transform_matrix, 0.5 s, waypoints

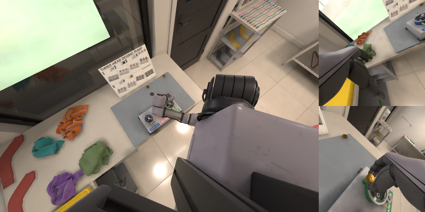R 229 -381 913, 0 0 -100, -43 -90 0, 23, tips 11 27 124, 22 65 125, 5 66 126, -12 43 56, -28 40 51. L 250 240 1022, 0 0 -100, -94 34 0, 96, tips 15 12 123, 26 -105 124, 5 -106 125, -16 -106 122, -40 -102 103. Base. Camera 177 -49 1732, 10 -30 -95, -94 -33 0
right matrix: 0.901 -0.435 -0.001 0.229 -0.435 -0.901 0.002 -0.381 -0.002 -0.001 -1.000 0.913; gripper: 0.023; thumb: 0.011 0.027 0.124; index: 0.022 0.065 0.125; middle: 0.005 0.066 0.126; ring: -0.012 0.043 0.056; little: -0.028 0.040 0.051
left matrix: -0.342 -0.940 -0.002 0.250 -0.940 0.342 0.004 0.240 -0.003 0.003 -1.000 1.022; gripper: 0.096; thumb: 0.015 0.012 0.123; index: 0.026 -0.105 0.124; middle: 0.005 -0.106 0.125; ring: -0.016 -0.106 0.122; little: -0.040 -0.102 0.103
base: 0.000 0.000 0.000

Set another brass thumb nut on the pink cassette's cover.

right matrix: 0.901 -0.435 -0.001 0.229 -0.435 -0.901 0.003 -0.381 -0.003 -0.002 -1.000 0.913; gripper: 0.037; thumb: 0.014 0.020 0.124; index: 0.023 0.072 0.125; middle: 0.005 0.073 0.126; ring: -0.012 0.041 0.065; little: -0.027 0.038 0.058
left matrix: -0.342 -0.940 -0.002 0.250 -0.940 0.342 0.004 0.240 -0.003 0.004 -1.000 1.022
